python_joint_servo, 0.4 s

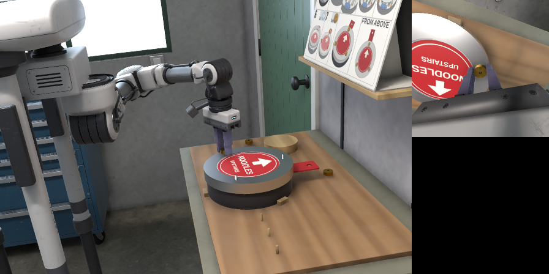R joints -82 91 78 134 -99 -98 97, 567 87 102, 1 0 -100, -50 87 0, 25. Torso joints 647. Base. Camera 426 -1020 564, 8 93 -35, 99 -12 -10
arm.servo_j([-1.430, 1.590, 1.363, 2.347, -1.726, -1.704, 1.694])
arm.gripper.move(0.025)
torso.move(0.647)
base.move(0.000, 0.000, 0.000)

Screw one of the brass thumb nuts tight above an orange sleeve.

arm.servo_j([-1.431, 1.602, 1.370, 2.348, -1.727, -1.692, 2.526])
arm.gripper.move(0.019)
torso.move(0.648)
